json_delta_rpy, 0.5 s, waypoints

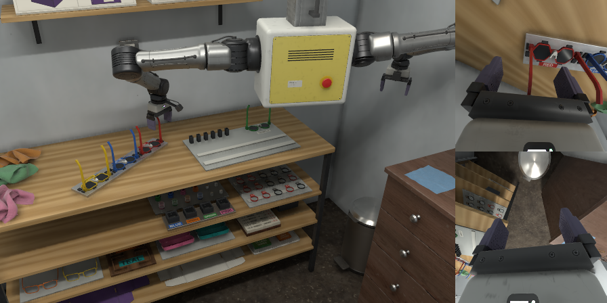R 241 -520 245, 0 0 -100, -57 -82 0, 94. L 309 523 117, 3 3 -100, -75 66 0, 94. Base. Camera -1389 459 959, 85 -12 -51, -14 -99 0

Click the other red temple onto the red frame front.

{"right": {"position": {"x": -0.1, "y": 0.1, "z": -0.1}}, "left": {"position": {"x": 16.1, "y": -13.1, "z": 81.7}, "rotation": {"roll": 0.0, "pitch": -0.1, "yaw": 0.0}}}
